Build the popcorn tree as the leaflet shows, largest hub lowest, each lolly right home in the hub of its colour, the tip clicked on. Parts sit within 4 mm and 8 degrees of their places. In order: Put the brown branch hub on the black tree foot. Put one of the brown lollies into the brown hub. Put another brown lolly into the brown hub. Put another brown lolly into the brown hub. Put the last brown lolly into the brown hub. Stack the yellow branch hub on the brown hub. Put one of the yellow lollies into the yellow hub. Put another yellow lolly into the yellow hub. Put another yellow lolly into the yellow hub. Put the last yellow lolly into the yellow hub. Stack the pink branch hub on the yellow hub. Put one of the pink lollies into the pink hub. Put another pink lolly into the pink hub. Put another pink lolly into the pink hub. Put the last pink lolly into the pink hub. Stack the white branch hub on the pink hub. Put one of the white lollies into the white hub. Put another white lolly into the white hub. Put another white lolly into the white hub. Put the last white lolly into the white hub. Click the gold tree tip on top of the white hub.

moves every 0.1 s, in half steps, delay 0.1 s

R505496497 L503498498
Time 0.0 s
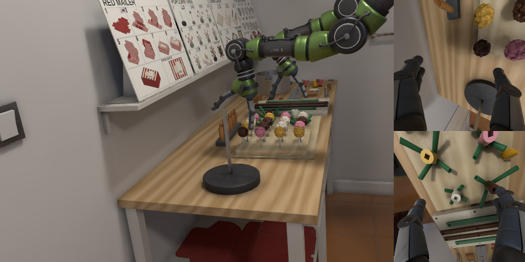C518 R593598654500600500412500547126t500425646i512574647m488574647e651512626 L526592569458588522577548458126t500575645i512426647m488426647e613529523

R498496501503500505500 L507490503501506502500
R488494508506500513500 L514478510502514503500t500499500i500501500m500501500
R479490519512500523500 L523464521503526508500t500491500i500509500m500509500
R473486529518500531500 L535454528502536511500t500488500i500512500m500512500
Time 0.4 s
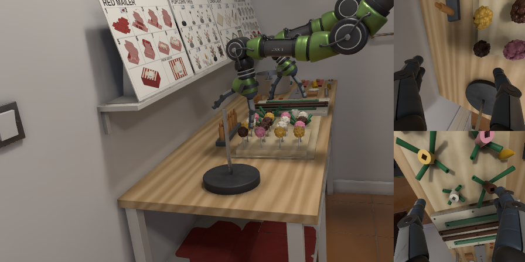C518 R592598655497600501412497547126t500425646i512574647m488574647e651513626 L527591570458587525575549456126t500574646i512427647m488427647e613530523

R476478540522502538500 L542450532503544515500t500489500i500511500m500511500
R483470551524504541500 L547452536502548518500t500489500i500511500m500511500
R501462561525508543500 L550460537501550521500t500489500i500511500m500511500
R525454572527512542500 L550468537500550522500t500489500i500511500m500511500
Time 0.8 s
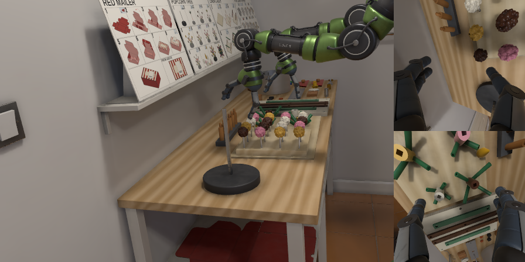C518 R587595662478597512415475546126t500425646i512574647m488574647e659524623 L533584576458584535560554441100t500559646i512442647m488442647e619535522

R553450578528516539500 L550474537500550522500t500489500i500511500m500511500
R578446583527520535500 L548478538498550523500t500489500i500511500m500511500
R600448581526524529500 L547484536498550523500t500489500i500511500m500511500
R615452578522526524500 L547490536498550523500t500489500i500511500m500511500
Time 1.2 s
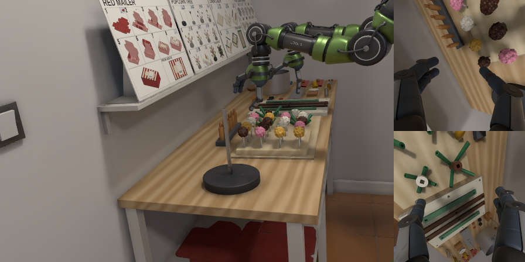C518 R594588674461588528426452548126t500425646i512574647m488574647e673536621 L540580582460579546536560428073t500546646i512455647m488455647e626539521

R624458570519526521500 L547492536496548524500t500489500i500512500m500512500
R629462564516528518500 L547496536496548524500t500488500i500512500m500512500
R635462554514528517500 L545496537496550524500t500495499i500504499m500504499
R637460547512528518500 L545498537495550522500t500485496i500511497m500511497
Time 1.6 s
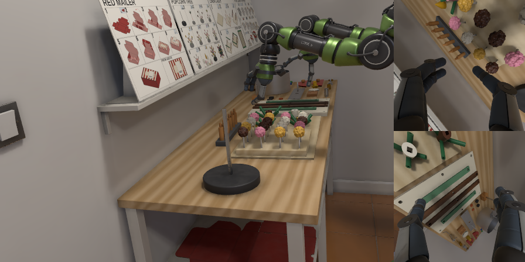C518 R612581686456580542439440552126t500425646i512574647m488574647e689544617 L547579588463576554509561421046t500532646i512469647m488469647e633543520

R636452538511526521500 L544500536494550520500t500495499i500503499m500503499
R635442532515524524500 L544502536494550520500t500488497i500509498m500509498
R633434526519522526500 L544504536492550522500t500505502i500498502m500498502
R631430522522522524500 L544506536492550522500
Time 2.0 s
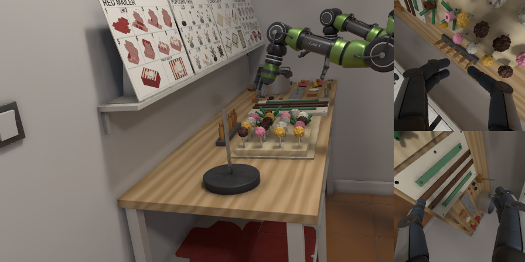C518 R633574693454572553454430555126t500425646i512574647m488574647e702550612 L554579594470574561481558421029t500522643i512476645m488476645e638545519

R632430520523524521500 L545506537492550522500
R631434518524528515500 L545508537491550520500i500498500m500498500
R625440517521528510500 L545508537491550520500
R617450512519528507500 L544508536491550520500
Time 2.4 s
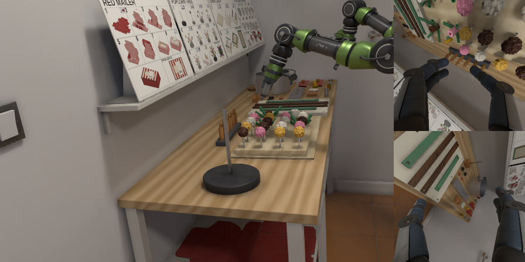C518 R653563696455559566469420551126t500425646i512574647m488574647e713553603 L561580600479574564454551427040t500529646i512472647m488472647e642547519

R601458509515524505500 L545510537491550520500
R581468505513520501500 L547512536490552518500
R557478504510514501500 L549512535490552518500
R533488500 L549514535490550518500
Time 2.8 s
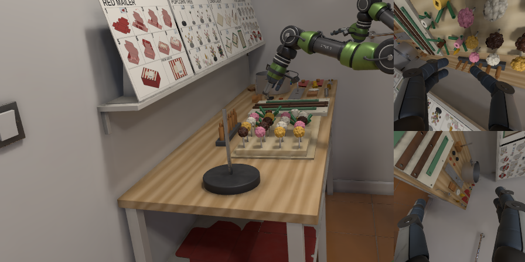C518 R668557698462553576477415548126t500425646i512574647m488574647e718554597 L568582606489576565432542440040t500529646i512472647m488472647e644547519

R516494499 L550514537490550518500
L551516538490550521500
R503498498500502500500 L551516538490550521500
L554518539490550521500
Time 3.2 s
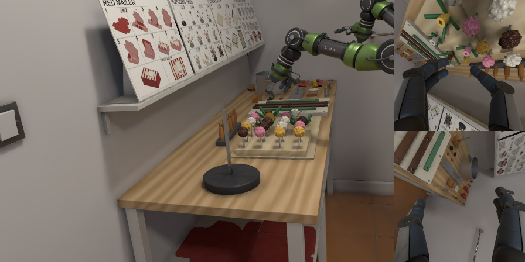C518 R671556699464551578478414547126t500425646i512574647m488574647e719554595 L575584612499579562414531459040t500529646i512472647m488472647e646548519

L557518540490550518500
L559520540490550518500
L564522540491550520500
L568524542490550521500
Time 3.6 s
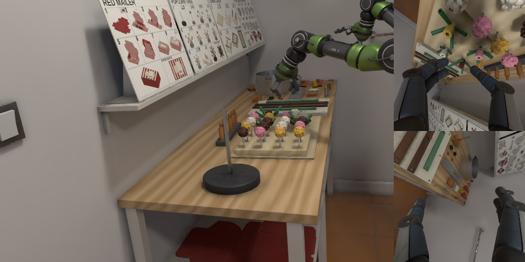C518 R671556699464552578479414547126t500425646i512574647m488574647e719554595 L584587618506582556404520482040t500529646i512472647m488472647e648548520

L573528543490550521500
L580530546491550520500
L585532543491548520500
L585534540493544519500
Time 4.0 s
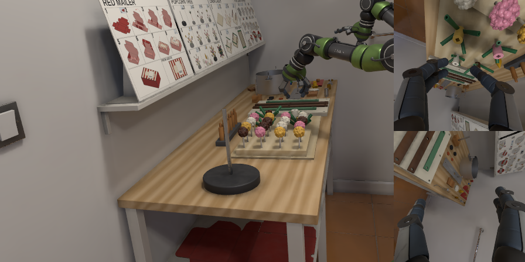C518 R671556699464552578479414547126t500425646i512574647m488574647e719554595 L595592625511586549401509507040t500529646i512472647m488472647e651548522

L581532533495538515500
L570528527496530512500
L552520519498522508500
hold
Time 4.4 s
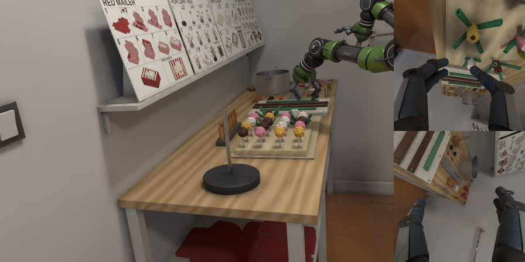C518 R671556699464552578479414547126t500425646i512574647m488574647e719554595 L607597630513589544404501526040t500529646i512472647m488472647e654548523

hold
hold
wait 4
R501496494 L502496496
hold
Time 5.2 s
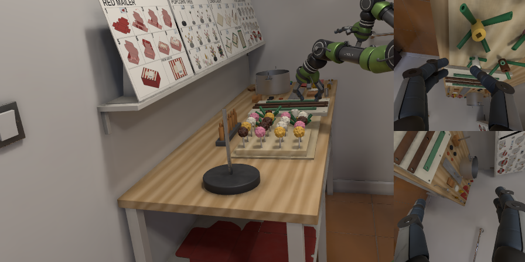C518 R671556699464552578479414547126t500425646i512574647m488574647e719554595 L610598631514589543405500530040t500529646i512472647m488472647e655548523

R501496494
hold
hold
B501499500
B506495503
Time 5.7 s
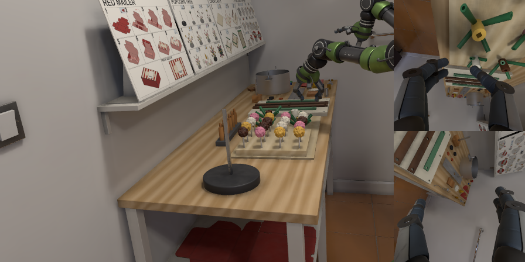C518 R671556698464552578479414547126t500425646i512574647m488574647e719554595 L610598631514589543405500530040t500529646i512472647m488472647e655548523

B516488507
B528479512
B539472515
B546466519
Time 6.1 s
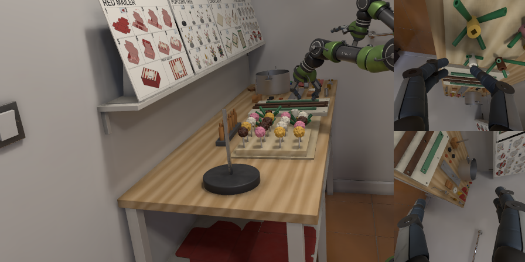C518 R666554702463551578478414546126t500425646i512574647m488574647e715554602 L606597635513589544404499528040t500529646i512472647m488472647e652548529

B551463521
B552462522
B551463521
B547466519
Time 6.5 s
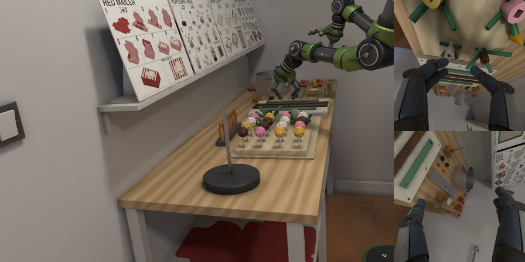C518 R643556724458552575475414545126t500425646i512574647m488574647e699554624 L588598653510589544403500523040t500529646i512472647m488472647e641548548

B540471517
B531477513
B521484509
B510493504
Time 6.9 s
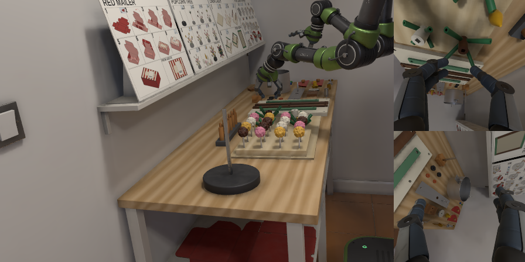C518 R625556740455552573473414544126t500425646i512574647m488574647e686554642 L572598665508589545402500518040t500529646i512472647m488472647e632548563

hold
hold
hold
hold
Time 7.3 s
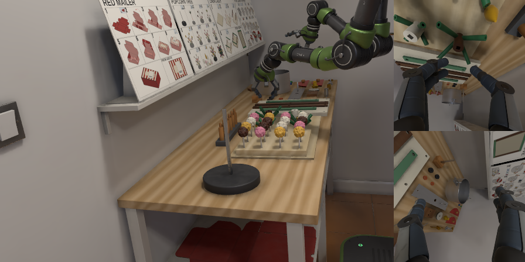C518 R623555741454551572473414544126t500425646i512574647m488574647e684554644 L571598666508589545402500517040t500529646i512472647m488472647e630549565

hold
hold
hold
hold
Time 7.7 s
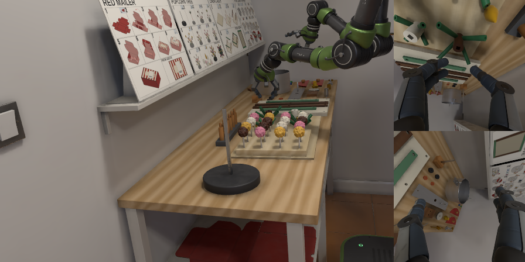C518 R622556741454552572473414544126t500425646i512574647m488574647e683554645 L570598667508589545402500517040t500529646i512472647m488472647e630548565

L505496492
hold
hold
hold
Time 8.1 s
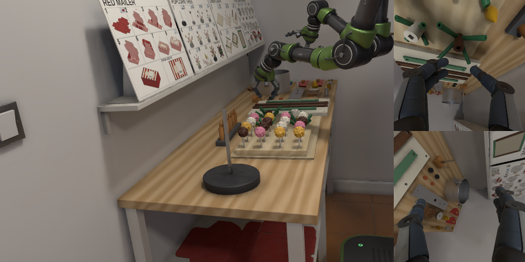C518 R622556741454552572473414544126t500425646i512574647m488574647e684554645 L571598666508589545402500517040t500529646i512472647m488472647e630548565

hold
L503516501
L504532502
L505548504
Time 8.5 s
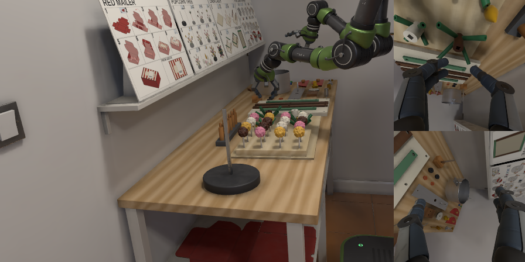C518 R622556741454552572473414544126t500425646i512574647m488574647e683554645 L570598666508589545401500517040t500529646i512472647m488472647e630548565

L505554504
L504556507
L504556507
L504556507500502500500
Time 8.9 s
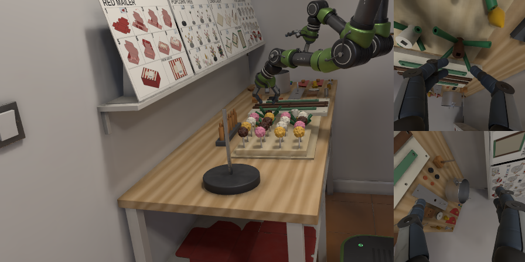C518 R622556741454552572473414544126t500425646i512574647m488574647e683554645 L571606667508589545402500517040t500529646i512472647m488472647e629548566

L505556504t500497500i500504500m500504500
L505554504t500493498i500504499m500504499
L505550504t500497500i500503500m500503500
L504534502t500493498i500505499m500505499
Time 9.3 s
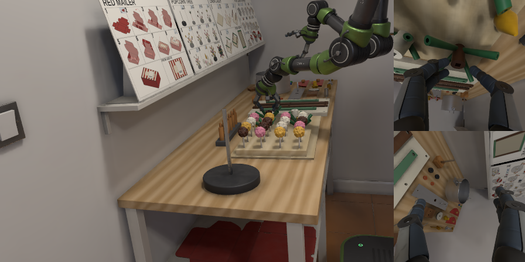C518 R622556741454552572473414544126t500425646i512574647m488574647e683554645 L572615669509589544402500518035t500526645i512474646m488474646e628547569

Lt500487496i500510498m500510498
Lt500502501i500500501m500500501
Lt500504502i500498501m500498501
Lt500494499i500505499m500505499
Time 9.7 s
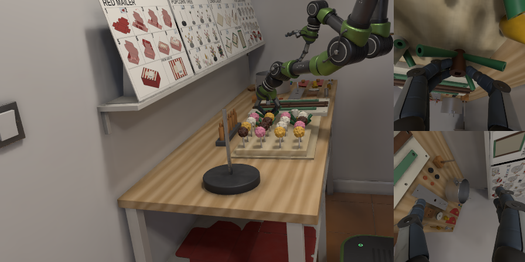C518 R622556741454552572473414544126t500425646i512574647m488574647e683554645 L572619669509589544402500518024t500520644i512479646m488478646e628546570

Lt500481493i500515495m500515495
Lt500474487i500521492m500521492
Lt500477489
Li500520493m500521492
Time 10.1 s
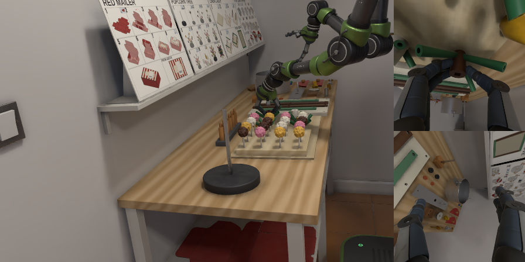C518 R622556741454552572473414544126t500425646i512574647m488574647e683554645 L572620669508589544402500518021t500518643i512480646m488479646e628546570

hold
hold
L501476497
L501454497
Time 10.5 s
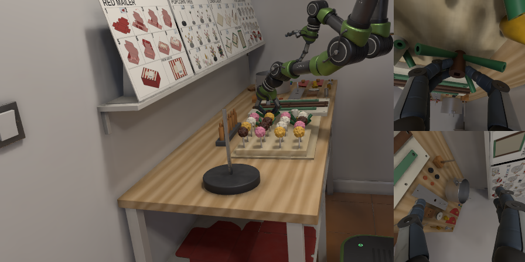C518 R622556741454552572473414544126t500425646i512574647m488574647e683554645 L572619669508589544402500518020t500517643i512480646m488479646e628546570

L501428497
L501414497
L502416499
L503428498
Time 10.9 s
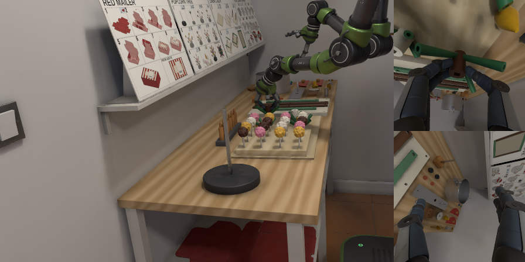C518 R622556741454552572473414544126t500425646i512574647m488574647e683554645 L572611669508589545402500518020t500517643i512481646m488479646e629547568

L503452498
hold
hold
hold
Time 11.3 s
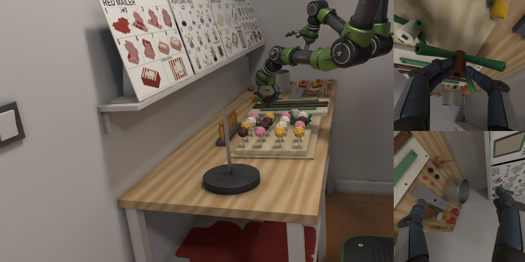C518 R622556741454552572473414544126t500425646i512574647m488574647e683554645 L572602669508589545402500518020t500517643i512481646m488479646e629547567

hold
hold
L494490475500494500500t500479491i500520492m500522492
L486482452500488500500
L474472419500478500500
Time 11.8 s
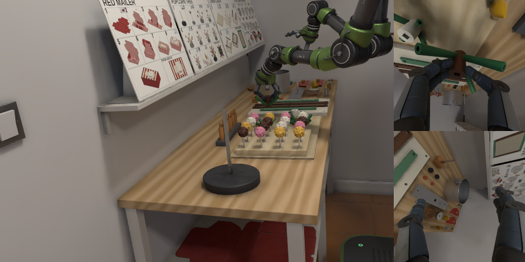C518 R622556741454552572473414544126t500425646i512574647m488574647e683554645 L572602669508589544402500518020t500517643i512481646m488479646e629548567

L466464396502472499500
L460456378501468497500
L456452366501464497500
L454450363499462498500
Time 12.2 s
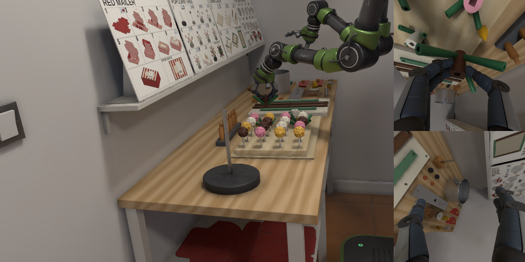C518 R622556741454552572473414544126t500425646i512574647m488574647e684554645 L567597656503589546400501505020t500518643i512481646m488480646e633551558

L455450360499462498500
L453450361499462498500
L455448360499462498500
L455448360499462498500
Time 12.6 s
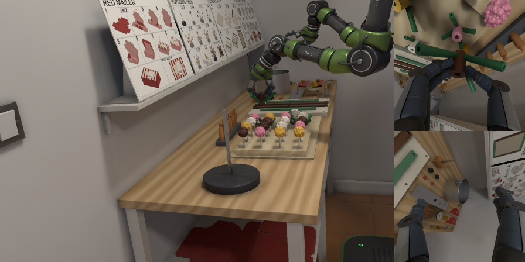C518 R622556741454552572473414544126t500425646i512574647m488574647e683554645 L560590635495589545401502485020t500518643i512481646m488480646e637553549

L455446360499462498500
L453448361499462498500
L453448361498462497500
L453448361498462497500
